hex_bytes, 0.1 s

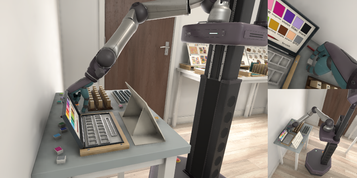R -212 284 634, 0 100 0, -97 0 -23, 16, tips 15 25 125, 16 68 126, 6 44 75, -10 40 66, -21 39 60. Base. Camera 300, 2 28 96, 100 -5 0

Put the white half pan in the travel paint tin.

800800800800800800E568018578008027B0800800800800800800800800800800800800800
